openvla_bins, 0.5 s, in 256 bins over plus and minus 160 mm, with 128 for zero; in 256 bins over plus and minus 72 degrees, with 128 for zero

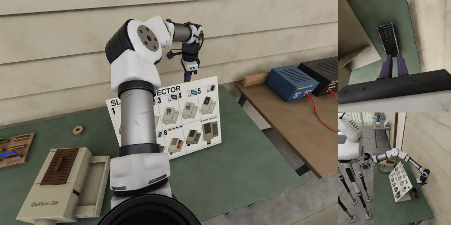R 86 -153 761, -1 67 75, -17 -74 66, 13. Base. Camera 619, 0 -67 -74

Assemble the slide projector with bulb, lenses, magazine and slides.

126 169 180 128 127 127 29 128 128 128
